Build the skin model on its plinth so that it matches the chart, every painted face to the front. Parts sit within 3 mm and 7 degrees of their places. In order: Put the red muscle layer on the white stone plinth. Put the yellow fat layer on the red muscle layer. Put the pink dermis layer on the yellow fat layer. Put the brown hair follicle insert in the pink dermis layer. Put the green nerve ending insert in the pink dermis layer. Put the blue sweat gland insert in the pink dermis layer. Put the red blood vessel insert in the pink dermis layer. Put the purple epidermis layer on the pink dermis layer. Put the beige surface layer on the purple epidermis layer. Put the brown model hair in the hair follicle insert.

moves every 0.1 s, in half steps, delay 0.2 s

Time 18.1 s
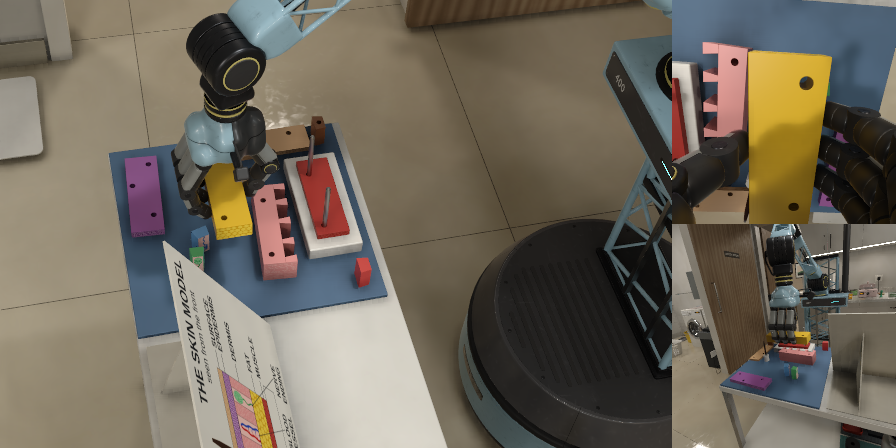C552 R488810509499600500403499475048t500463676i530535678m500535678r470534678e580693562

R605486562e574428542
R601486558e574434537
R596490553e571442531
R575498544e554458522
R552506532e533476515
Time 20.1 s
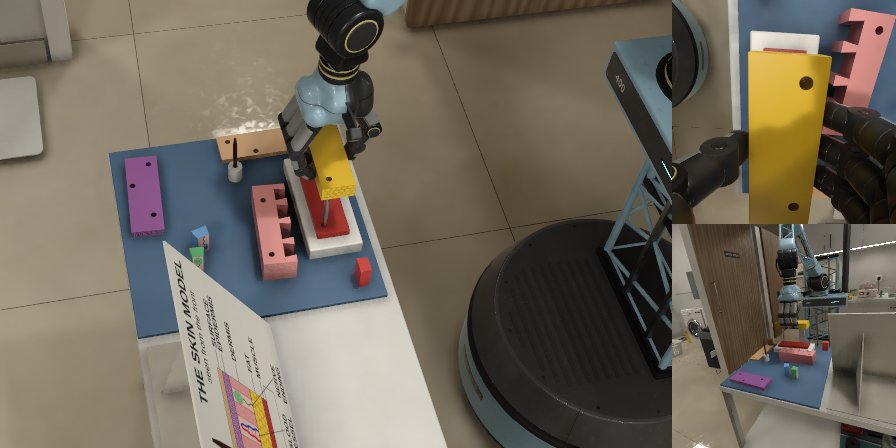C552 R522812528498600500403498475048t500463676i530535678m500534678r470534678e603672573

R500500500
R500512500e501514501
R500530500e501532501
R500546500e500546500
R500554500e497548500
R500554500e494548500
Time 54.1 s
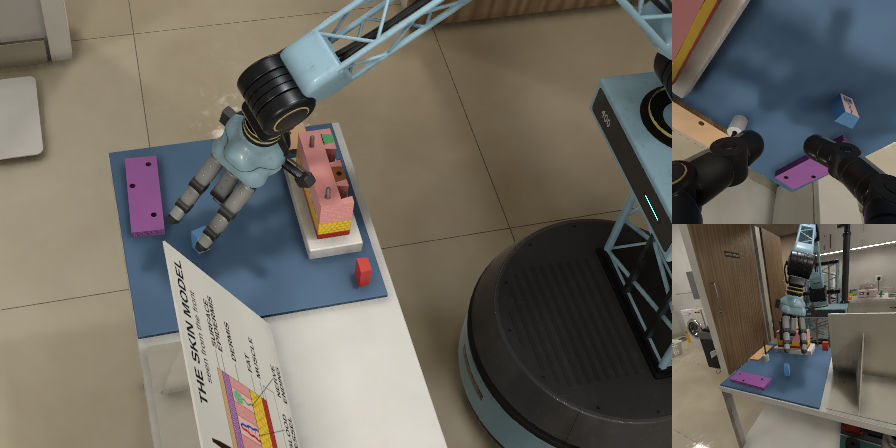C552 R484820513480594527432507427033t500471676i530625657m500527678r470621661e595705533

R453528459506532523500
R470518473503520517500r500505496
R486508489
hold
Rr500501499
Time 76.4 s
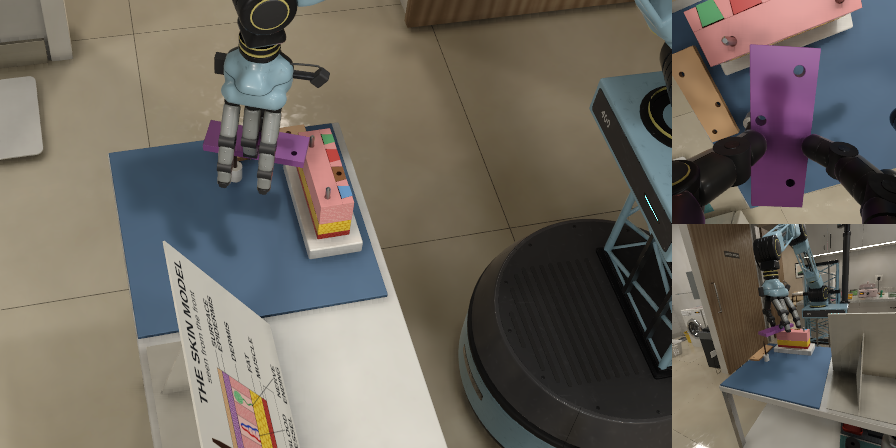C552 R497803529499600500471499404029t500473676i530595677m500525678r470595676e603693560

R565476500499578499500
R565478500499576499500
R562490497499574499500
R558512498499570499500
R545534500500558497500
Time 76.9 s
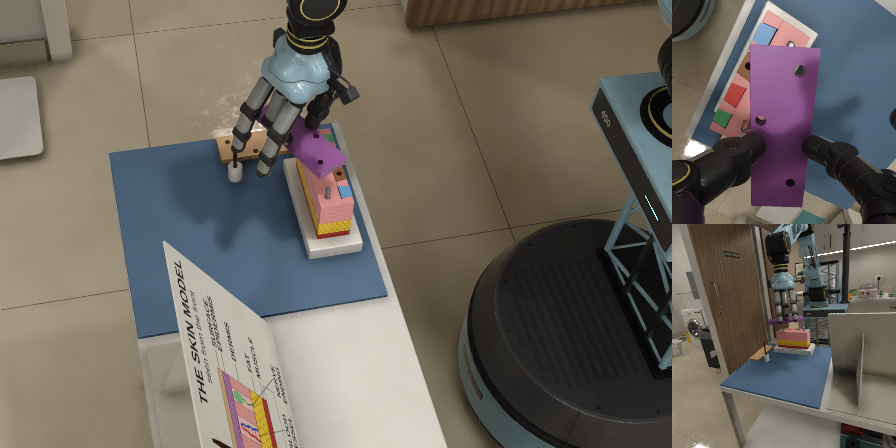C552 R513798528499600499417499444029t500473676i530595677m500525678r470595676e619684556

R528544500501534499500
R511536500
R503520500500502500500
hold
hold
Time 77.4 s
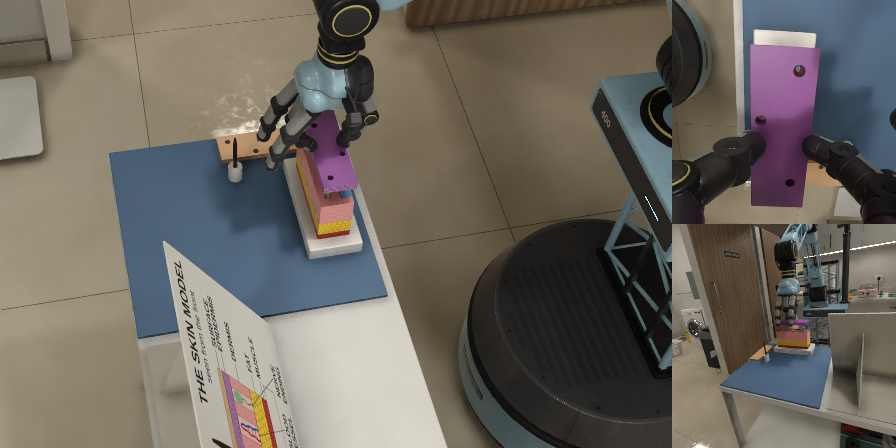C552 R521806528499600500403499476029t500473676i530595677m500525678r470595676e621683553

hold
R500500500
R499504501
R499510501
R499512501
R500512500
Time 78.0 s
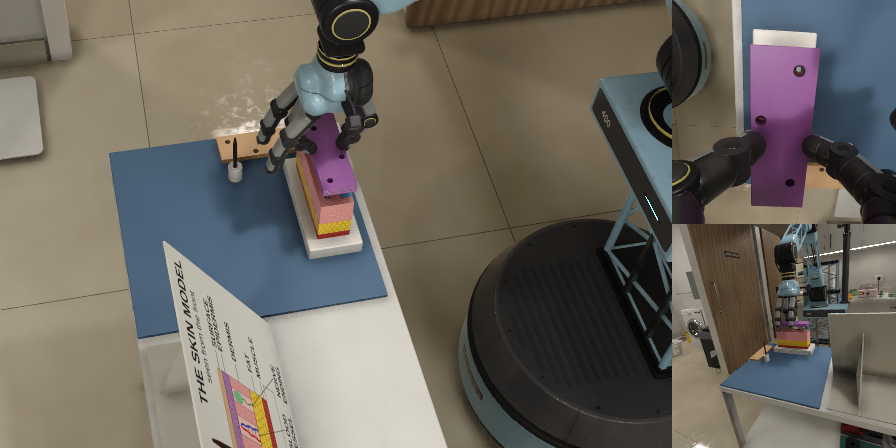C552 R521807528499600500403499476029t500473676i530595677m500525678r470595676e621683554

R500510500
R500510500
R500510500
R500510500499500501500
R500510500
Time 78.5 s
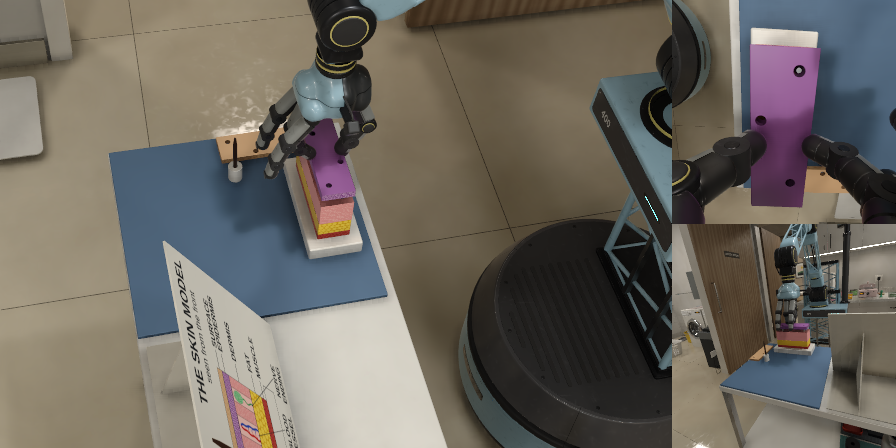C552 R521810529499600500403499476029t500473676i530595677m500525678r470595676e619684553

R500510500
R501510499
R500508500
hold
R500500500
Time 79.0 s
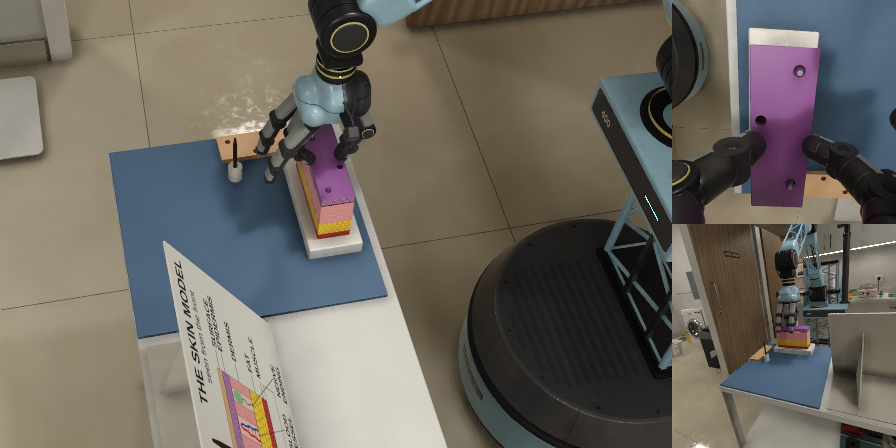C552 R521813528499600499403499476029t500473676i530595677m500525678r470595676e618684553

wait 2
R500500500
R500502500t500513495i500507497m500479492r500507497
Rt500504498i500517491m500492497r500520489
Rt500497500i500522486m500502500r500522487
Rt500495500i500518488m500504500r500522484
Ri500514489m500505500r500514489
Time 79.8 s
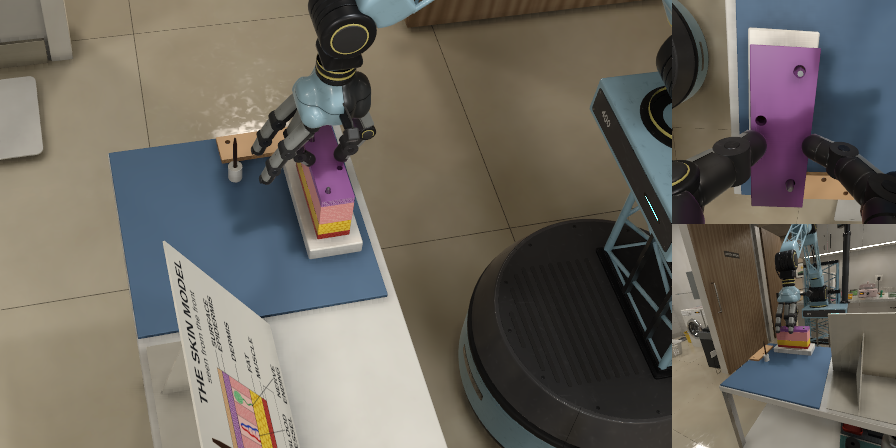C552 R521813528499600499403499476029t500473675i530609669m500525678r470610668e618684553

Rt500495501i500510492m500503500
R499488504500504500500t500496501
R494464509500512503500
R486452523499528507500t500499500
R476460538497548514500t500501500
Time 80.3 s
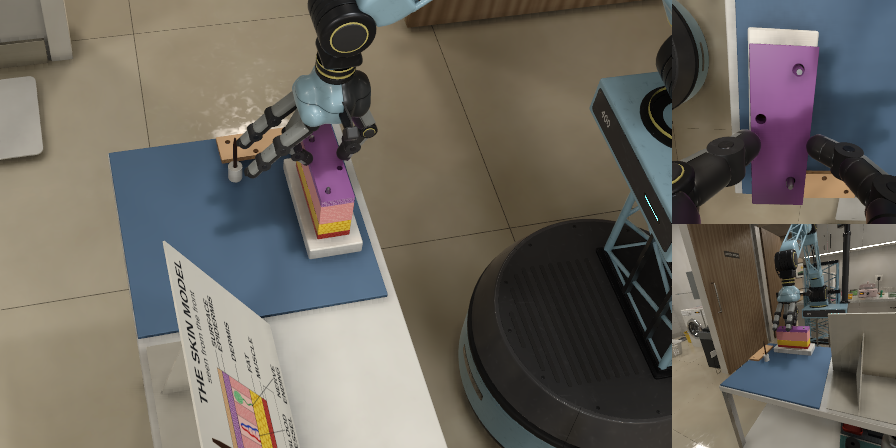C552 R520810529498600499402498479039t500467676i530624658m500529678r470624657e620684553

R465482552494564517500
R462498555493570518500
R462508555490570518500
R462514555489568520500
R462514555486568520500
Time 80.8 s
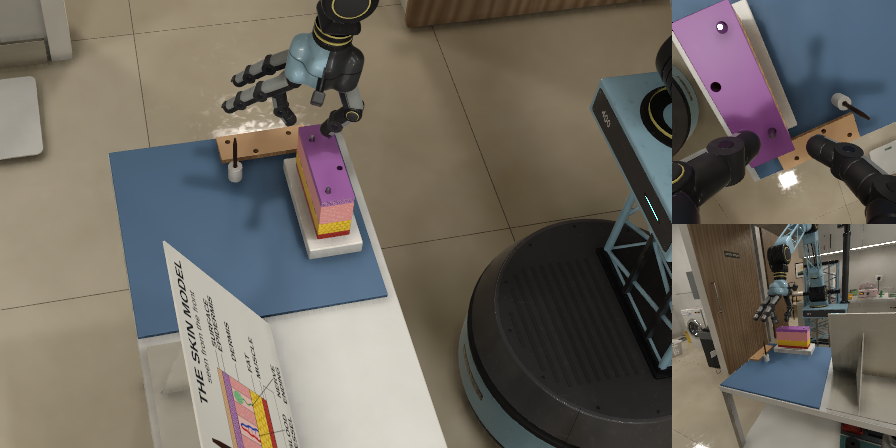C552 R512806541484599499406485531038t500468676i530624657m500529678r470624657e624681554

R462514555483568520500
R462516555480568520500
R461516557480568520500
R462524555477564520500
R465538550477560520500
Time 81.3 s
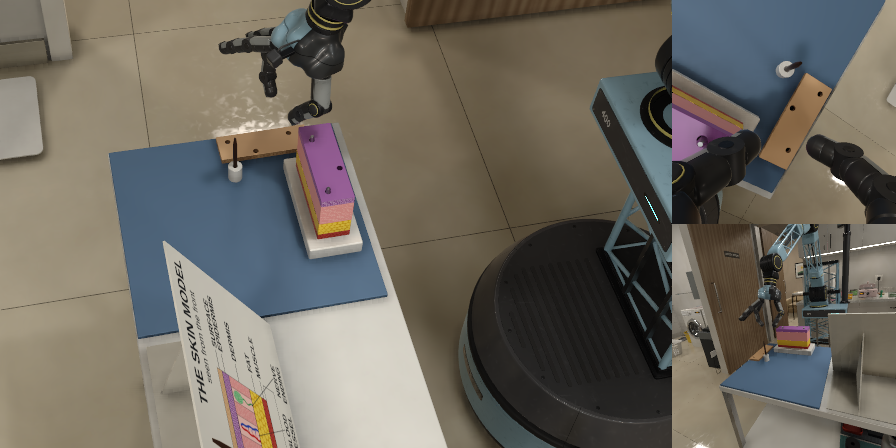C552 R502809555468595499444481581038t500468676i530624657m500529678r470624657e622682554

R475548540482546516500
R484548521489526509500
R494536509496510504500
hold
R500504500
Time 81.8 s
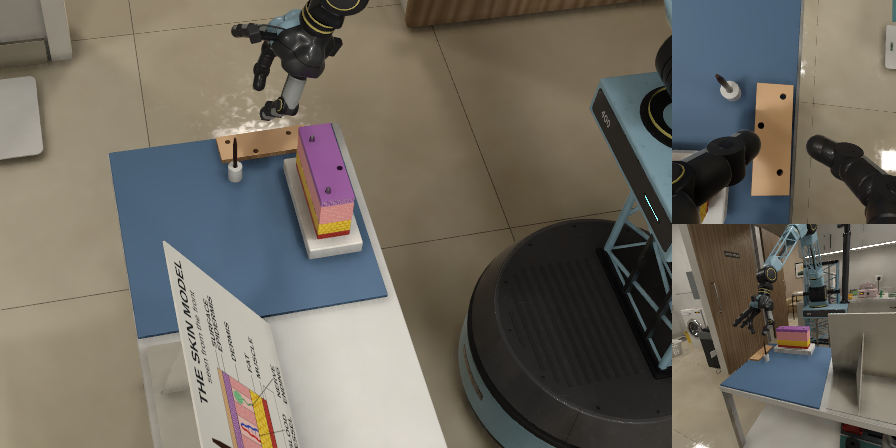C552 R496819564458591500476489597038t500468676i530624657m500529678r470624657e616685555

hold
hold
R500512500500500492500
R500526500501500482500
R494542500501500470500
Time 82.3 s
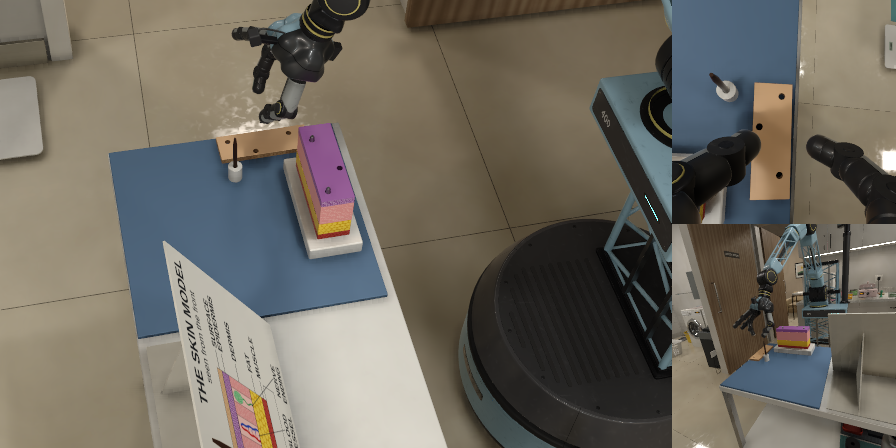C552 R496821564459591500476489597038t500468676i530624657m500529678r470624657e615686554

R494550500501502465500
R494552503501502462500
R496552501501500462500
R497552500503500466500
R497550500501500473500
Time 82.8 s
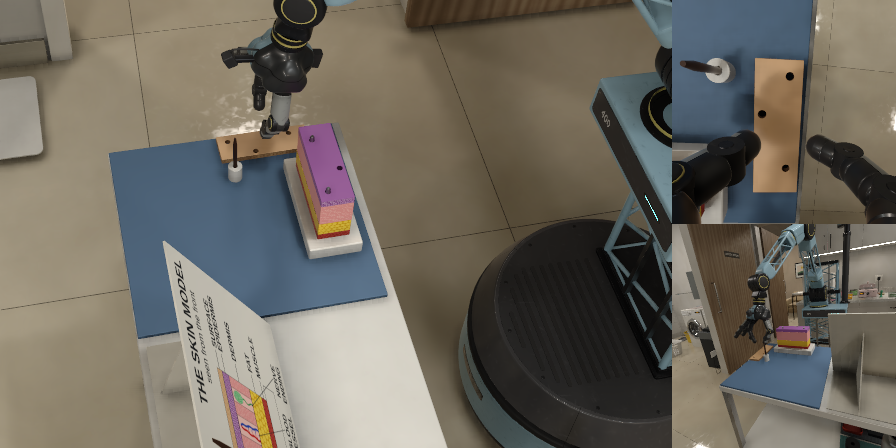C552 R496833564487599501475496597038t500468676i530624657m500529678r470624657e599698550

R500544500
R500534503500500494500t500502500m500498500
R501520501t500506500m500495500
Rm500495500
R500506500t500505500m500495500
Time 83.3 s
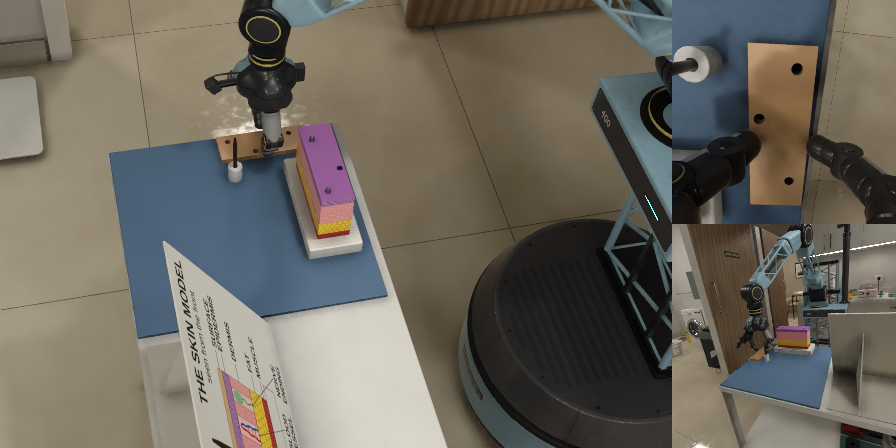C552 R496842564500600501475499597035t500470676i530624657m500528678r470624657e590706549

Rt500505500m500495500
Rt500505500m500499500
Rt500503499m500495498
Rt500509497i500495504m500485495r500495504
Rt500515494i500493506m500475490r500493506
Rt500518493i500492506m500472488r500492506
Ri500492506r500492506
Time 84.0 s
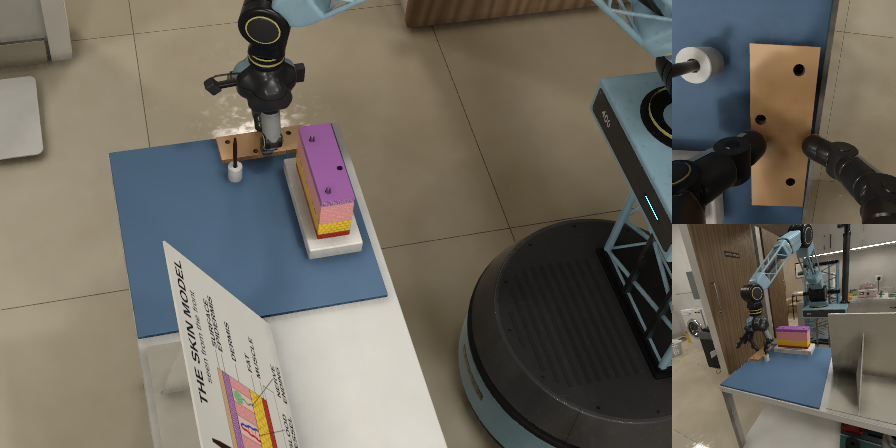C552 R496842564500600501475499597029t500473676i530622659m500525678r470622659e590706549

Ri500492506m500472489r500492506
R500490500i500492505r500492505
R500462500i500492505r500492505
R500426500i500492505r500492505
R500396500i500492505r500492505
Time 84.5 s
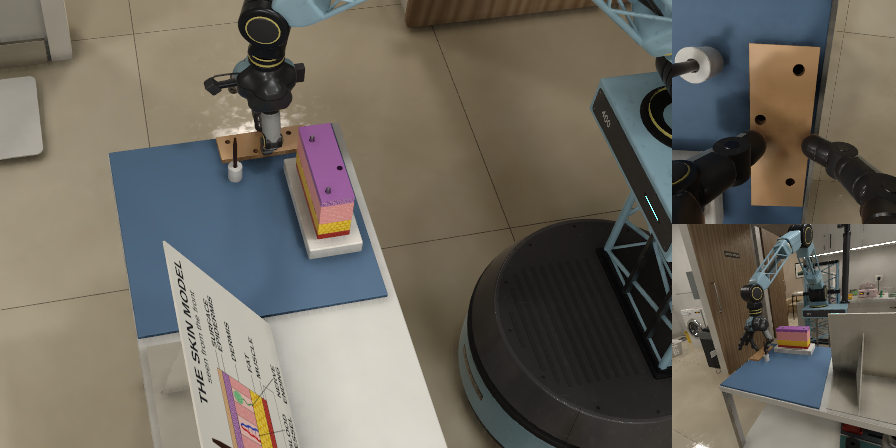C552 R496841564500600501475499597029t500473676i530610668m500525679r470610668e591705549

R503384497500494500500i500492505r500492504
R507382490500486500500i500491504r500491504
R520396474500468500500i500494503r500493504
R531420457501446499500
R542450443500428497500i500498501
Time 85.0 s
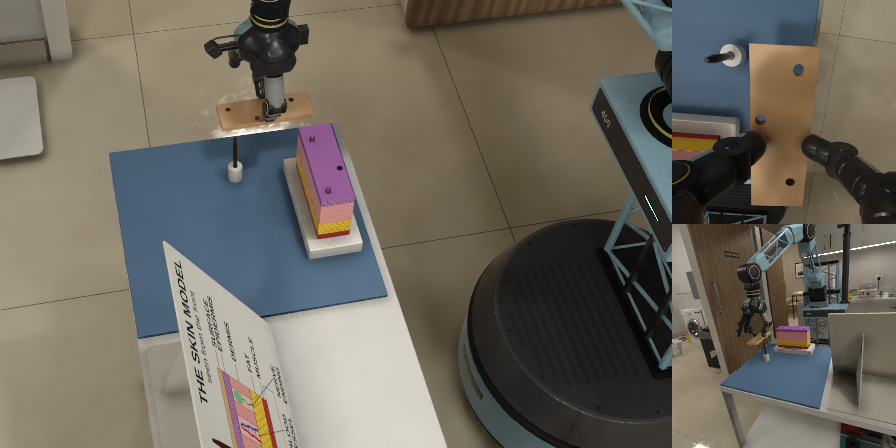C552 R497815562499600501469498595029t500473676i530598675m500525679r470598674e603694550

R545474438500422497500
R545492438500422497500
R544496436501422499500
R545496438500422500500
R547494439499422499500
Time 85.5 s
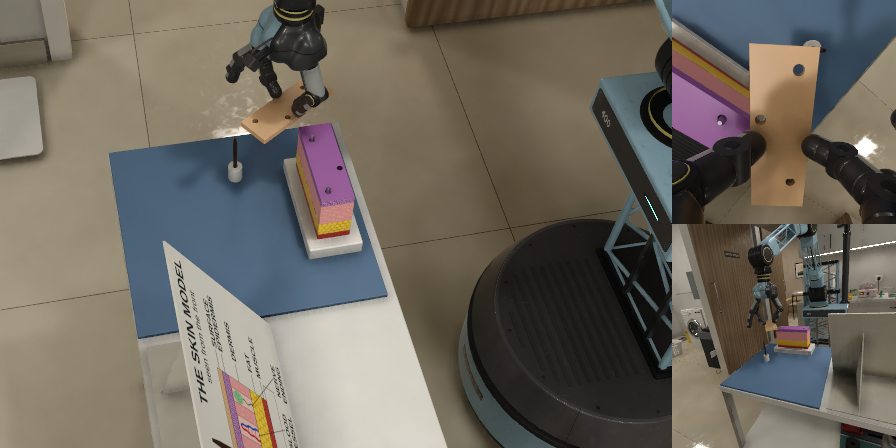C552 R507806548499600501418498558029t500473676i530595676m500525679r470595677e614687551

R544498442499424499500
R541500442500426497500
R538504450501436499500
R528510463500454500500
R516514479499472499500
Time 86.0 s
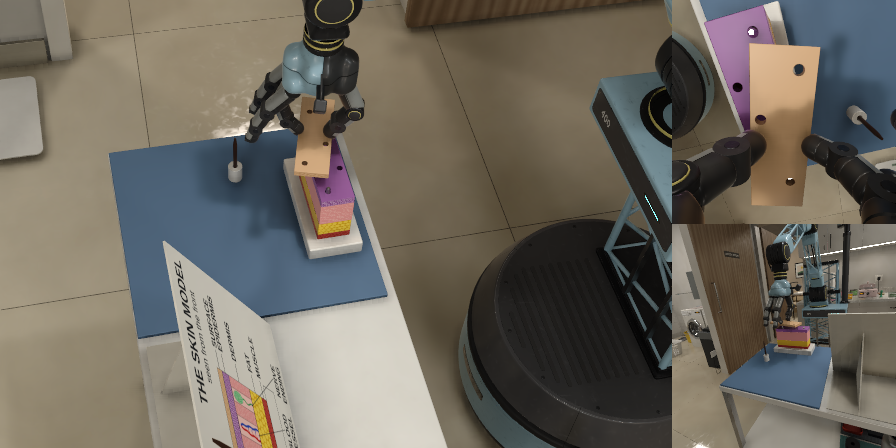C552 R518805533499600501400499494029t500473676i530595676m500525679r470595677e621683552

hold
hold
hold
hold
hold
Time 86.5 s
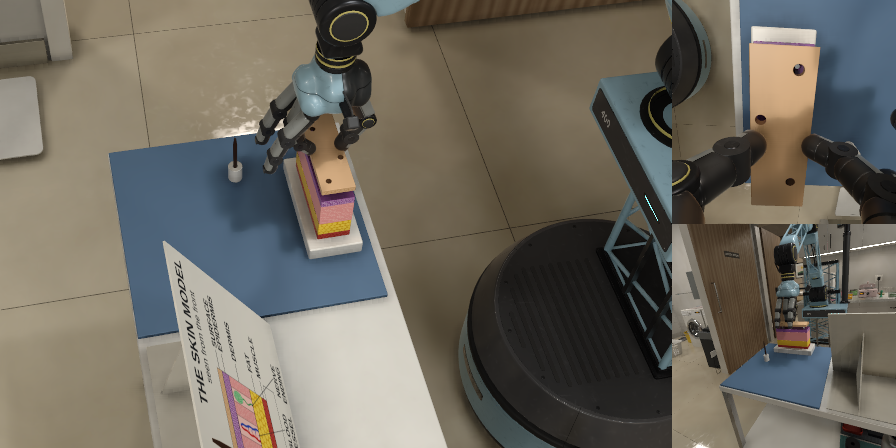C552 R521807529499600500403499476029t500473676i530595676m500525679r470595677e621683552

R501504499
R501508499499500501500
R501510499
R501510501
R500510500
R500510500
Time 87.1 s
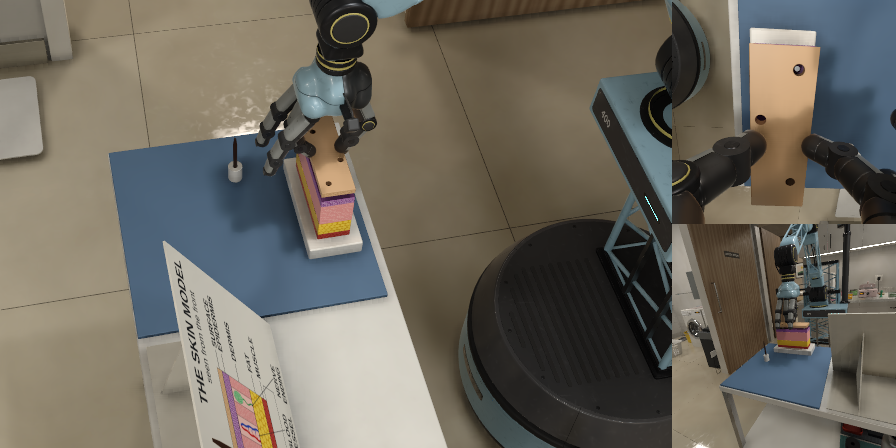C552 R521808529499600500403499477029t500473676i530595676m500525679r470595677e620683552

R500506500
hold
hold
hold
R500500500t500516494i500503499m500475490r500502498
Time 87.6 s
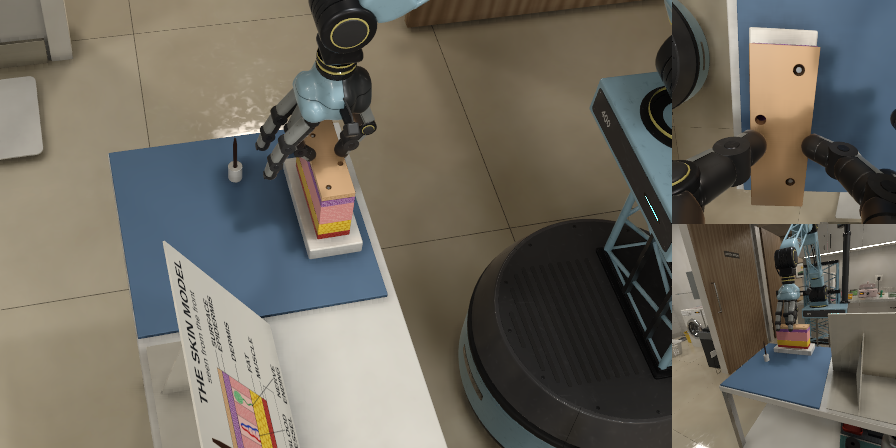C552 R521810529499600500403499477029t500473676i530595676m500525679r470595677e620684552

Rt500508497i500514493m500486495r500514492
R500502500t500499499i500524486m500499498r500520489
Rt500496500i500522486m500504499r500522486
Rt500495500i500517487m500505500r500517488
Ri500507494r500507494
Rt500496501i500505495m500502501
R494492503500492503500t500497501i500504496r500505495
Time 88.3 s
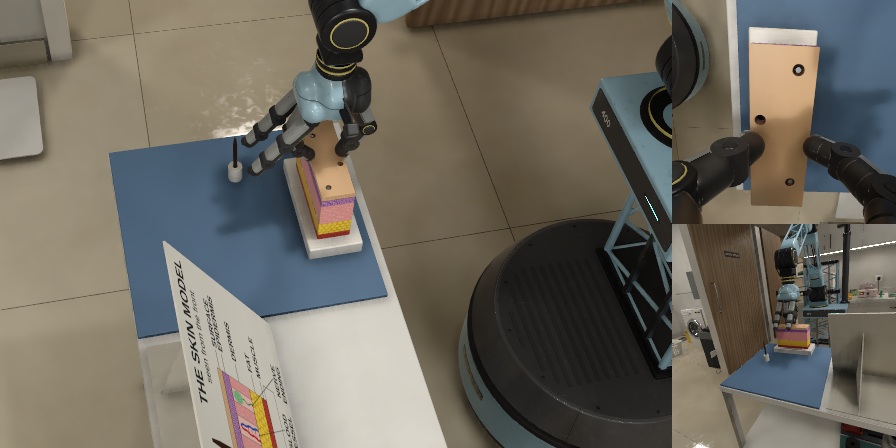C552 R521811529499600500403499477035t500470675i530621661m500528678r470618663e619684552

R483476509500480506500t500497501i500505496r500504496
R468470516500464511500t500503500i500504496m500496500
R452480523501448518500t500505500m500494500
R442496527504436524500t500506500
R436502527506432525500t500506500m500495500
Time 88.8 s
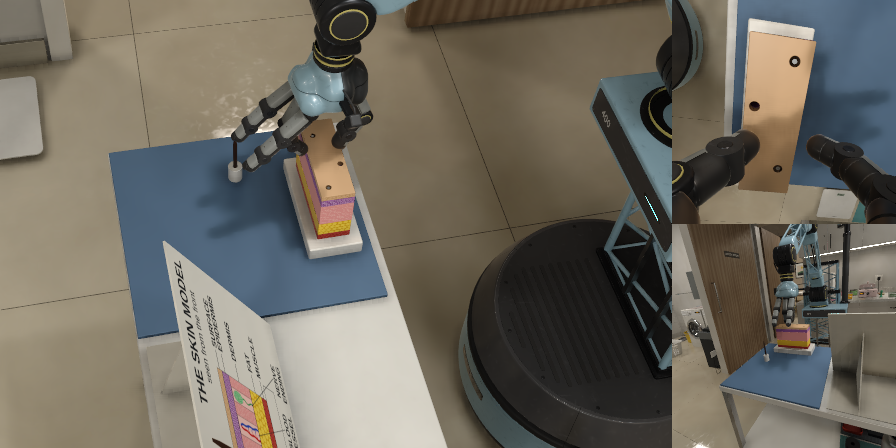C552 R516806531493600499409494460036t500468676i530624658m500528678r470624657e620683555

R436504527509432525500t500501499m500498499
R436506530513432527500t500505498i500498502m500492497r500498502
R438506528516432527500t500502500i500500501m500499500r500501500
R439506527517434528500t500502500m500497500r500500501e483508537
R439516527518438527500t500505499i500495504m500493498r500495504e477512537
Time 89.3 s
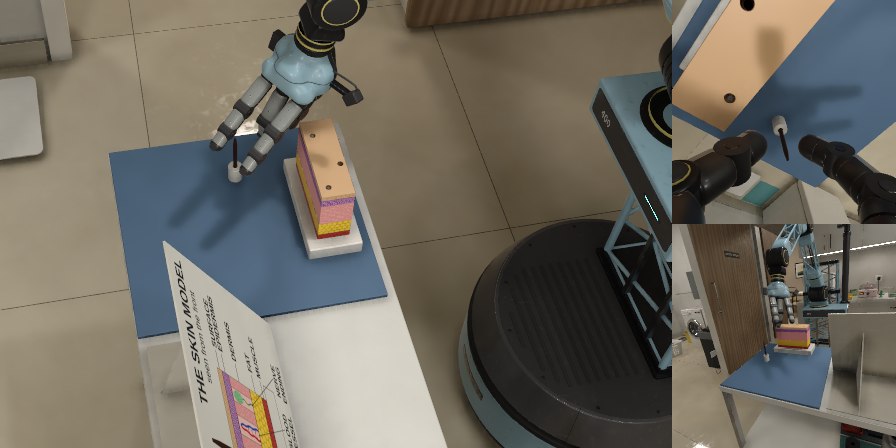C552 R500807538474596497450484415022t500475675i530624657m500520677r470624657e617685562

R443532526520442525500t500509497i500492507m500486495r500493506e470518533
R453542519518454521500t500500501i500503497m500503501r500502498
R473546510511472514500i500505496r500509492
R490534504i500505496r500509492
R499518501500498503500i500505496r500505496
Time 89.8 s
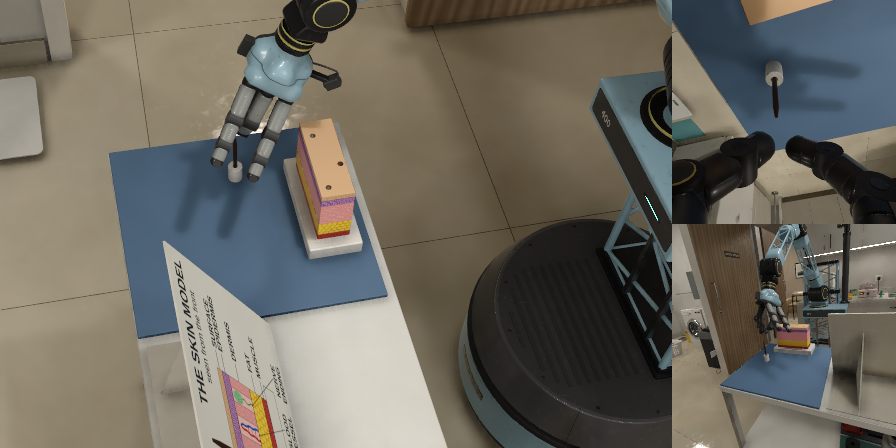C552 R486814544458591495499494400011t500480675i530619662m500514676r470618663e610689569

R500504500t500499500
hold
hold
R500524500
R499548501
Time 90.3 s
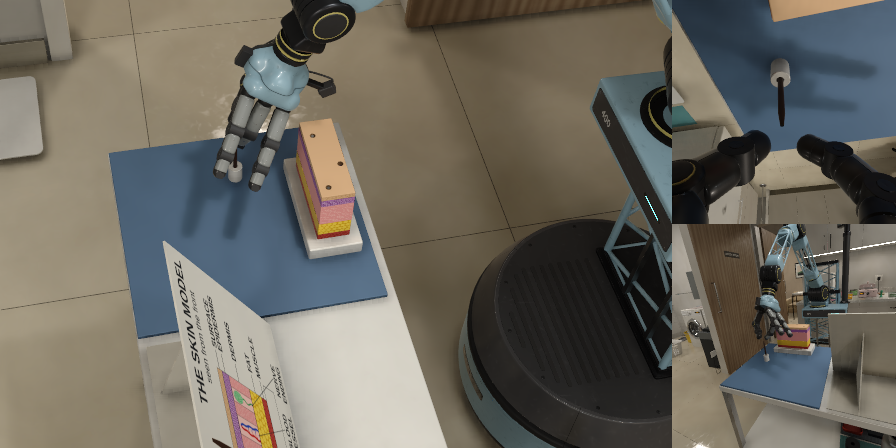C552 R485817544456590494502494400021t500477676i530624657m500521678r470625657e609689569

R500560500
R500548500t500502500m500498500
R501526501500500500500t500505500m500495500
R500510500
R500502500t500505500m500495500
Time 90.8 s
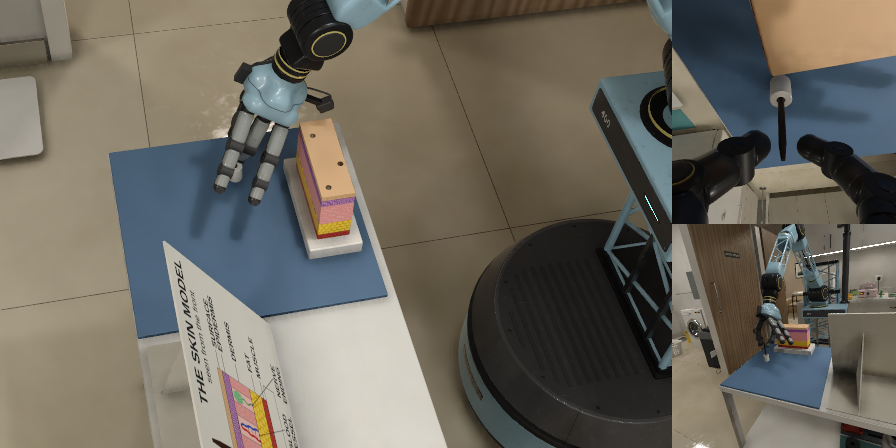C552 R485827544456590494501494400020t500477676i530625657m500521678r470625657e603693568

Rt500505500m500495500
Rt500505500m500495500
Rt500505500m500495500
Rt500505500m500495500
Rt500501499m500497499
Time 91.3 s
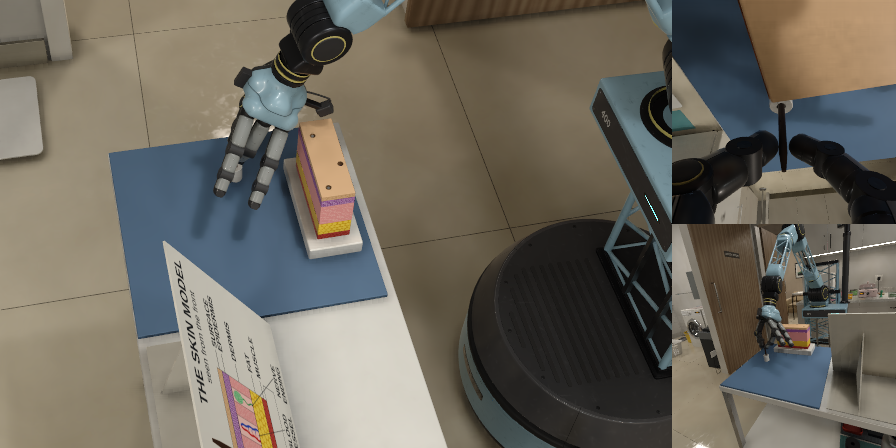C552 R485828544457590494502494400006t500484676i530625657m500513678r470625657e603693568

Rt500504498i500497502m500492496r500497503
Rt500507496i500493506m500487493r500493506
Rt500509496i500493506m500486493r500493506
R500484500t500509496i500492506r500492506
R500456500i500492506r500492506
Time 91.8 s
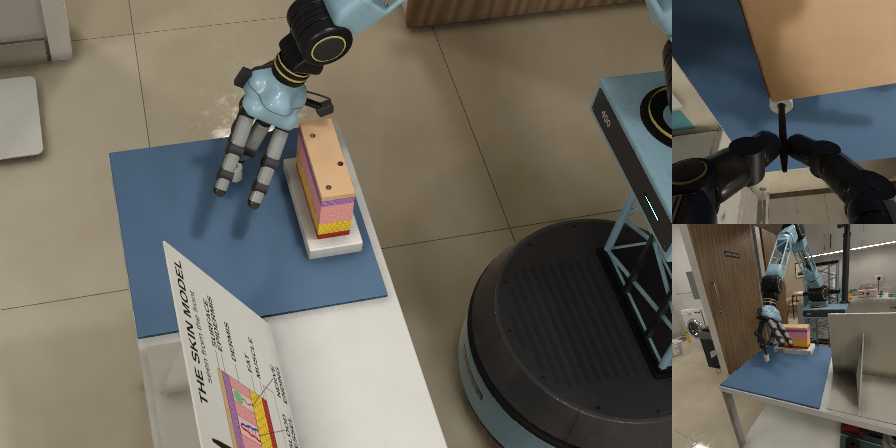C552 R485828544457590494502494400002t500486675i530621660m500511677r470621660e603693568

R508422497i500492506r500492506
R523400491i500492505r500492505
R542394483i500492505r500492505
R561402473i500492505r500492505
R578416467i500492505r500492505
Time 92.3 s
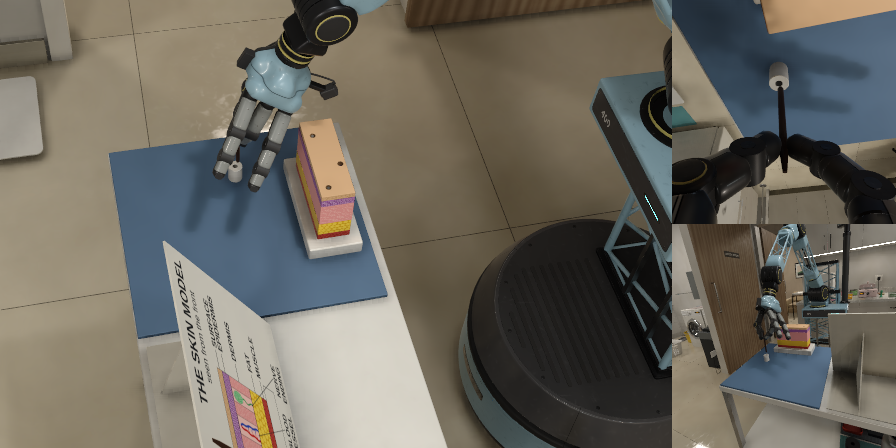C552 R488812543456590494502494400001t500486675i530608669m500511677r470609669e615686569

R592430462
R599438460
R602440457
R600454456
R599476457501500499500
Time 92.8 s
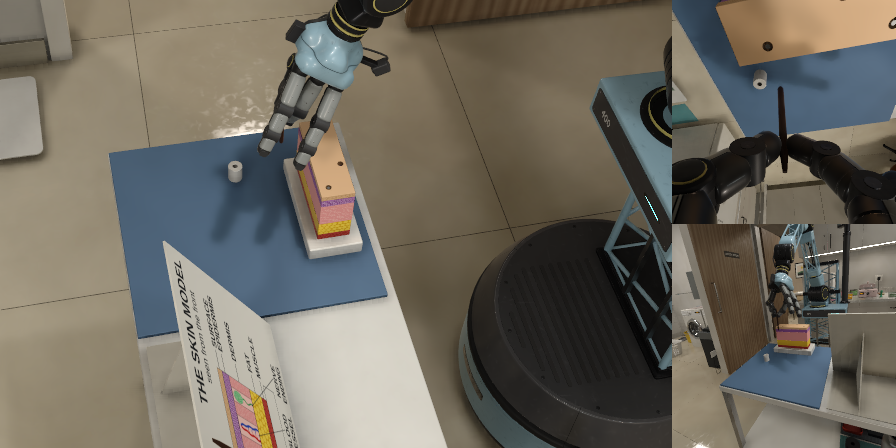C552 R509793534456589494502494400001t500486675i530600675m500511677r470600674e641674564

R579504466
R548528480
R520534491
R504522499
hold
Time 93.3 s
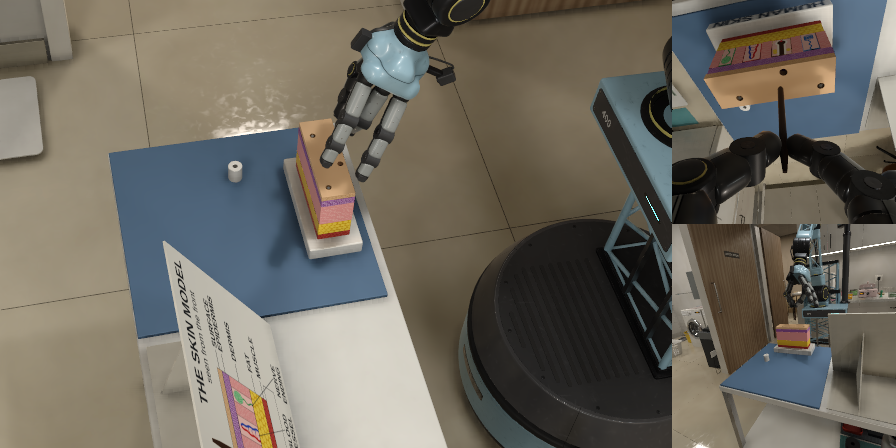C552 R528791526456589495501495400001t500486675i530599675m500511677r470600674e653671561

hold
hold
R500502500
R500504500497500500500
R497510500
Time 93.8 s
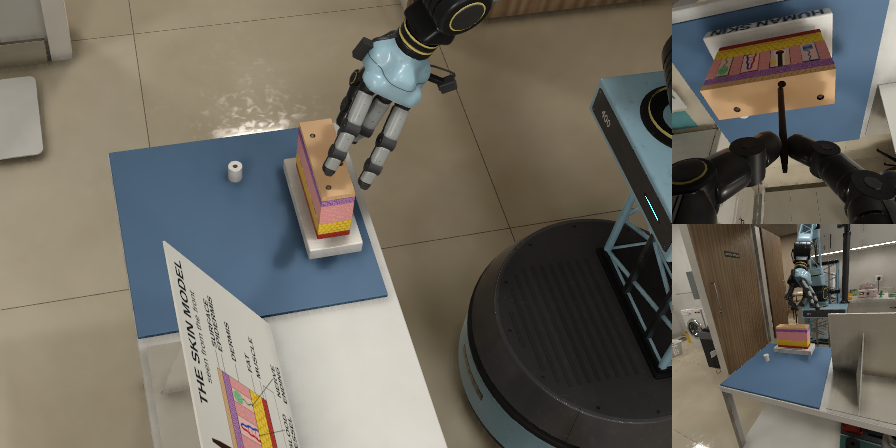C552 R528793526456590495501495400001t500486675i530599675m500511677r470600674e653671562

R497512500
R500512500
R500510500
R500510500
R500512500
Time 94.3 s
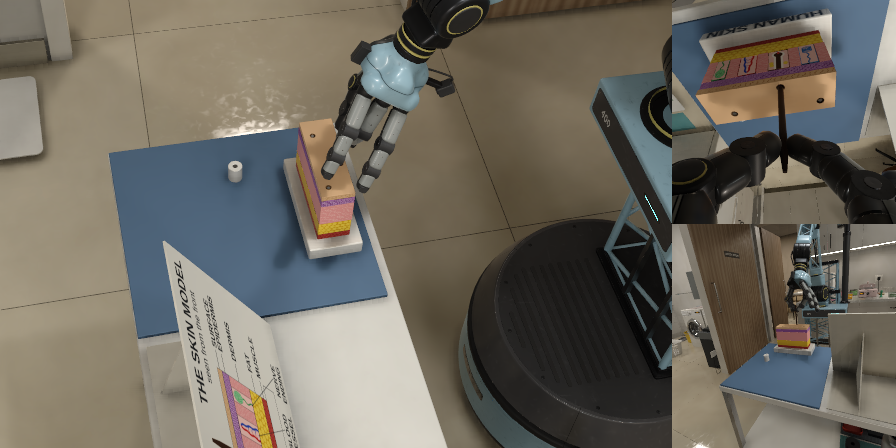C552 R528795525456590494501494400001t500486675i530599675m500511677r470600674e651672562

R501514501
R501512501
R500512500
R500512500
R500512500
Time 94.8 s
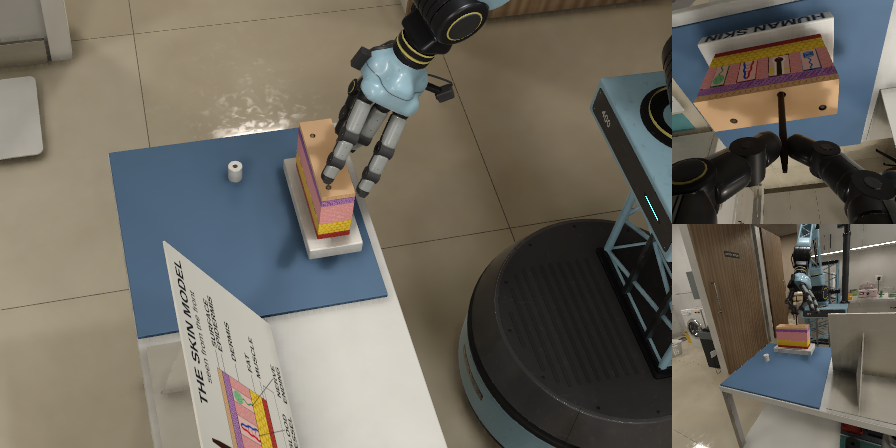C552 R528798526456590494501494400001t500486675i530599675m500511677r470600674e649672562

R500512500
R500512500
R500512500499500501500
R500512500
R500510500
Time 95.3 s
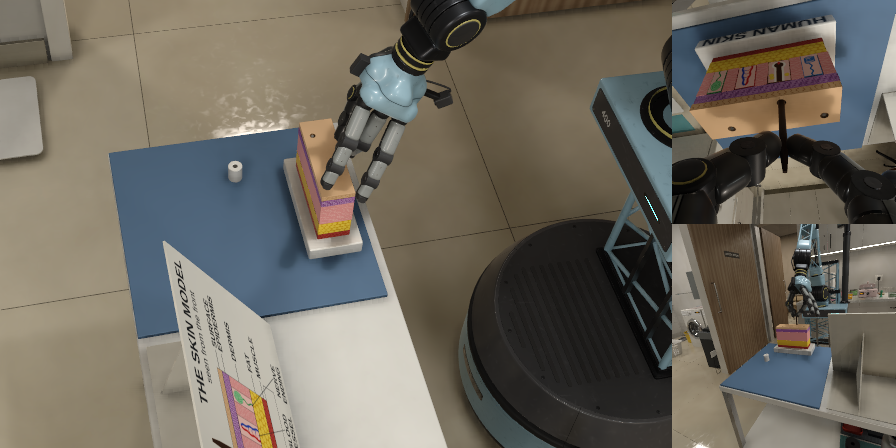C552 R528801526456590494501494400001t500486675i530599675m500511677r470600674e647673562

R500512500
R500512500
R500512500
R501512499
R500512500
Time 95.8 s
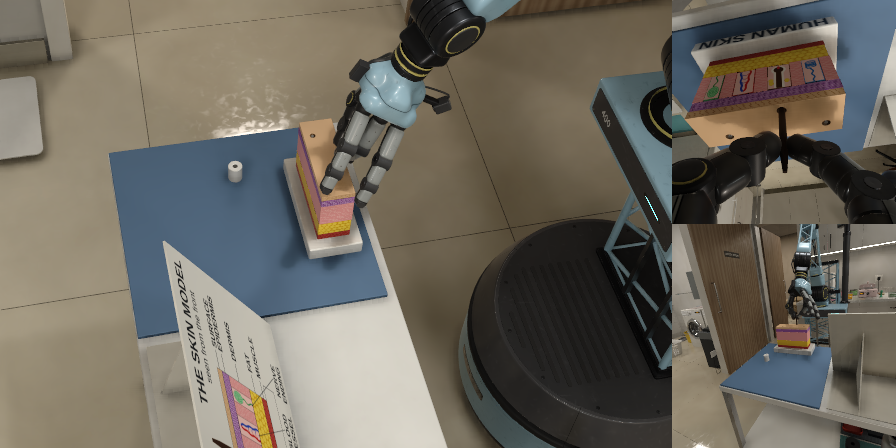C552 R528804525456589493502493400001t500486675i530599675m500511677r470600674e646673561

R500512500
R500512500
R500512500
R500510500
R500506500
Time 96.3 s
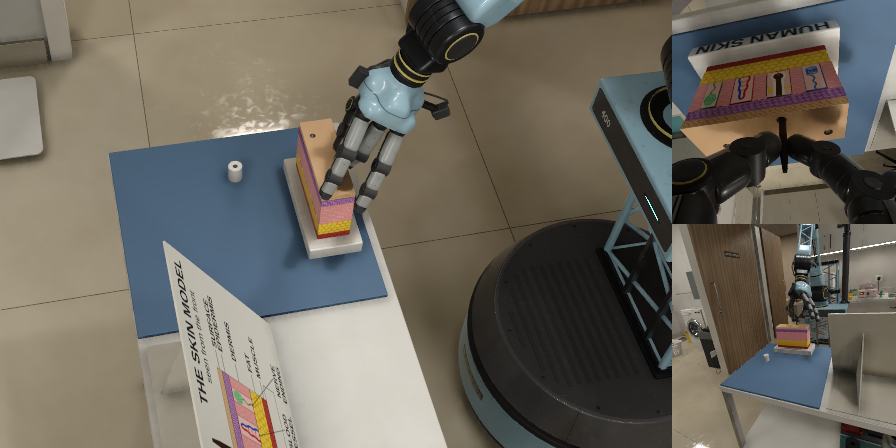C552 R528808525456589493502493400001t500486675i530599675m500511677r470600674e643674561

hold
hold
R500502500t500507497m500490496r500499500
Rt500502499m500497499
Rt500499500m500501500r500501500
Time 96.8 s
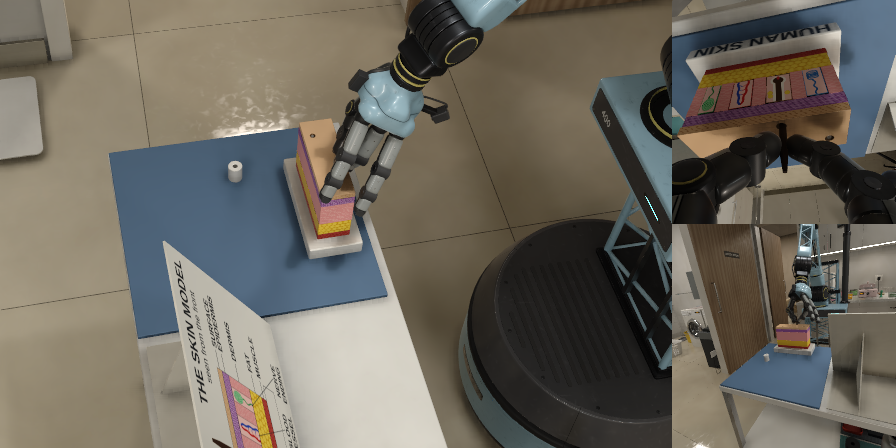C552 R528809525456589493502493400001t500486675i530599675m500511677r470600675e643674561

Rr500501500
Rt500499500
Rt500499500m500501500
Rt500497500m500503500
Rt500492500i500508495m500508500r500508495
Ri500514491r500516489
Rt500495500i500519487r500518488
Ri500515489r500514490
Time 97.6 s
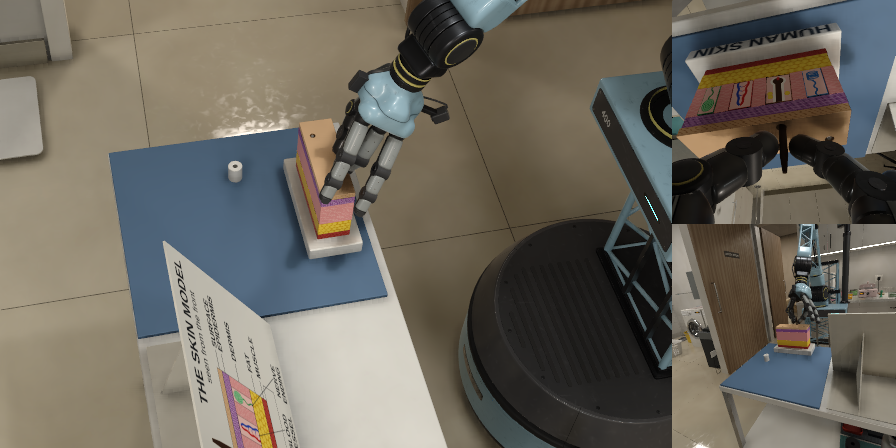C552 R528809525456589493502493400013t500480676i530603673m500517678r470603673e643674561

R501488501t500497500i500512491m500503500r500510492
R503460503t500494500i500508494m500506500r500506495
R510430504500500497500t500491500m500509500
R527406507499500496500t500492500m500508500r500505496
R544404513497498494500t500498500i500501499m500501500
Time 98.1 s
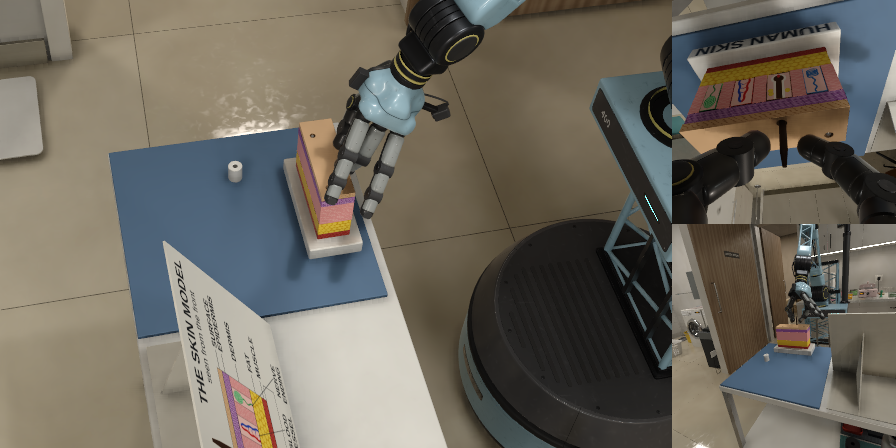C552 R528804526456589493502493400026t500474676i530624658m500524678r470621660e648672562

R562410517497498492500t500497500m500502500
R567430518497498492500t500495500i500502498m500505500
R557454514497500492500t500491500m500509500
R540476511t500492500m500508500
hold
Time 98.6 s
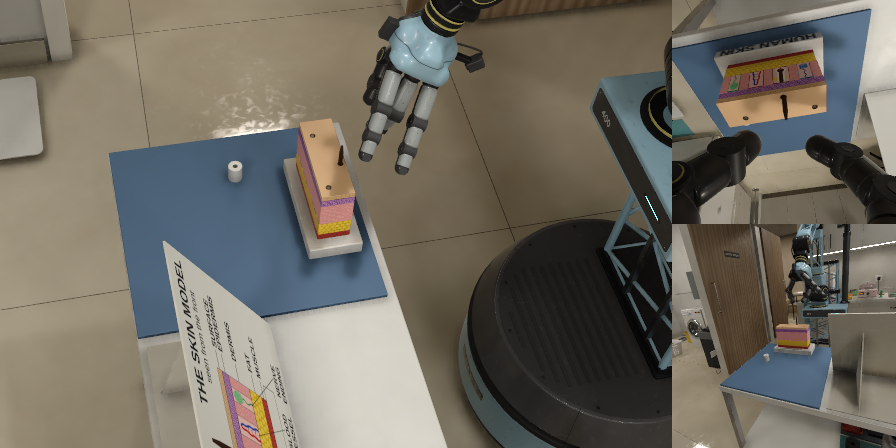C552 R541783529460591491503491400041t500467676i530623659m500531678r470625657e671669560

R506500503500500497500i500503497
hold
hold
hold
hold
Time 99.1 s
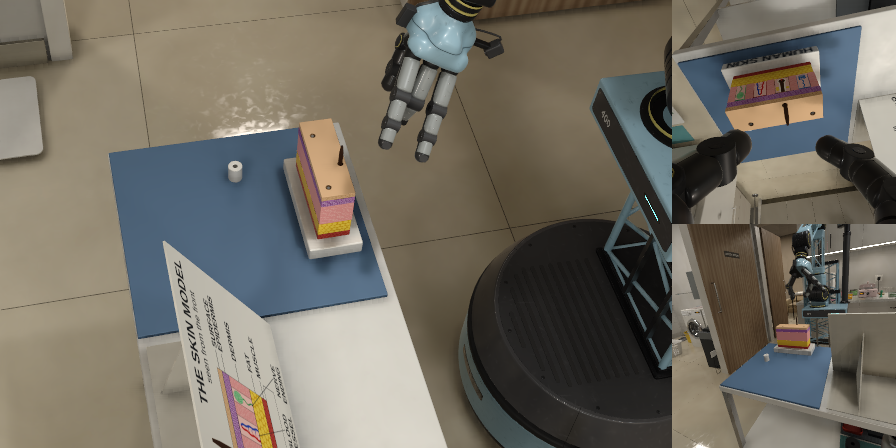C552 R545781530462592490502490401054t500460676i530623659m500538678r470625657e674669560

hold
hold
hold
hold
hold
